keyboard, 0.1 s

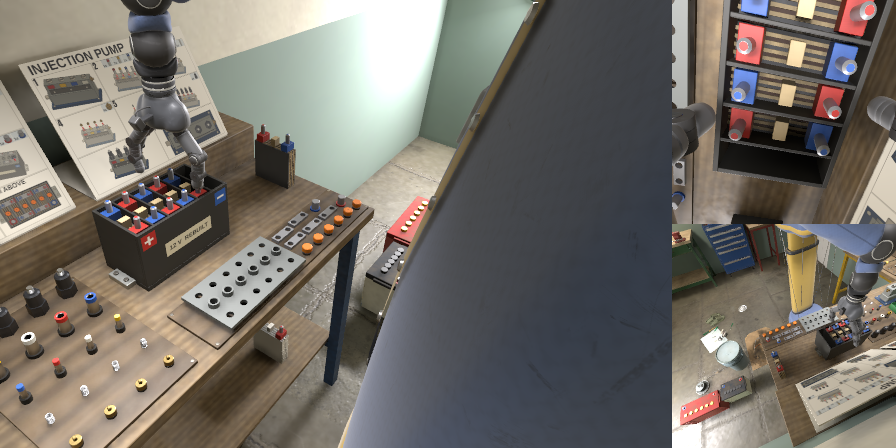R -302 547 857, 0 100 -1, -91 1 42, 134, tips 0 -65 176, 15 74 177, -15 108 167. Base. Camera 1565, 5 61 79, 100 -9 0

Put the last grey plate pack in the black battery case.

> d14 r7 w21 x18 middle 0 -9 2
